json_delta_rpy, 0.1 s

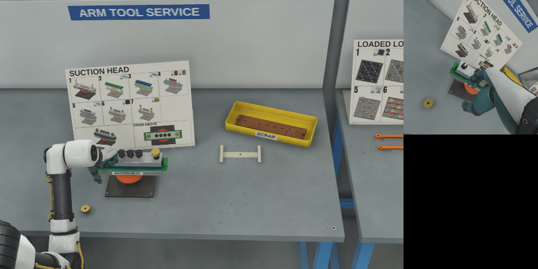R 484 -278 147, -1 -1 -100, 99 -14 0, 43, tips 14 18 124, 24 76 126, 6 76 125, -10 40 66, -21 39 60. Base. Camera -596 -686 1379, 71 6 -70, 4 -100 -5

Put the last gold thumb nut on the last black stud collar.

{"arm": {"position": {"x": -6.3, "y": 12.1, "z": -12.0}, "rotation": {"roll": 0.1, "pitch": 0.0, "yaw": 7.6}}}
